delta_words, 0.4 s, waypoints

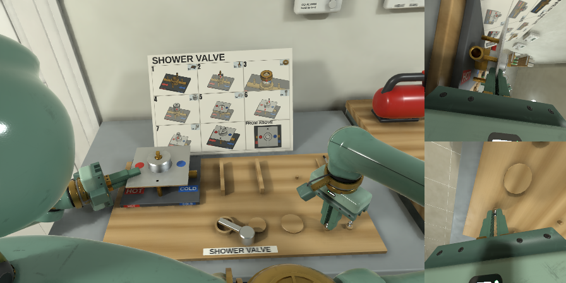R 232 560 410, 0 100 -1, -58 1 81, 8. L -218 523 541, 90 1 43, 0 -100 1, 4. Base. Camera 599, -3 62 78, 100 5 0

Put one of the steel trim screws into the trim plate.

R left 1 up 13 tipaway 0 close 8 L right 0 tipaway 0 close 4
